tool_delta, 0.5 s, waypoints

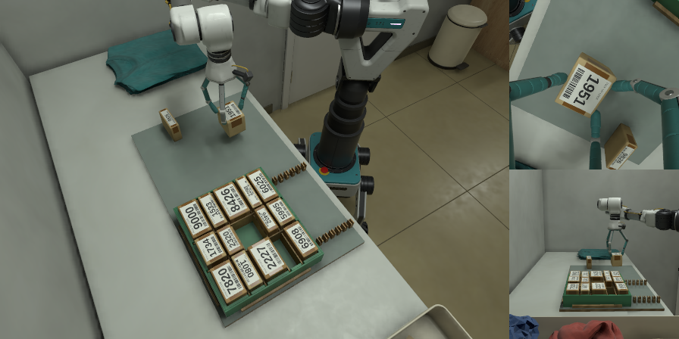R -94 748 732, 0 100 0, -85 0 -52, 62, tips 0 -48 198, 24 20 199, -27 19 199. Base. Camera 875, -1 82 57, 100 1 0

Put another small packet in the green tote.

R500499467500500500484t500503502i500493500m504494501 B500500500
